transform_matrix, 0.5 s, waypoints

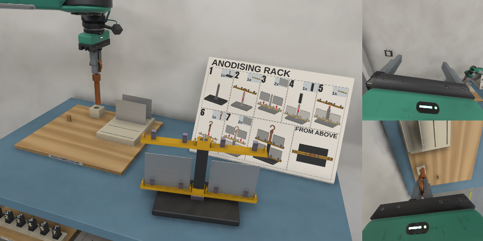R 638 -478 190, 0 0 -100, -97 23 0, 8. L 386 440 743, 94 -34 -7, -34 -94 -1, 110. Base. Camera -335 -818 529, 89 4 -46, 8 -99 7
right matrix: -0.227 -0.974 0.000 0.638 -0.974 0.227 0.003 -0.478 -0.003 0.001 -1.000 0.190; gripper: 0.008
left matrix: 0.062 -0.339 0.939 0.386 -0.036 -0.941 -0.337 0.440 0.997 -0.013 -0.070 0.743; gripper: 0.110
base: 0.000 0.000 0.000

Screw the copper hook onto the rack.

right matrix: -0.484 -0.875 0.003 0.526 -0.875 0.484 0.001 -0.592 -0.002 -0.002 -1.000 0.285; gripper: 0.001
left matrix: 0.063 -0.339 0.939 0.385 -0.037 -0.941 -0.337 0.439 0.997 -0.013 -0.072 0.743
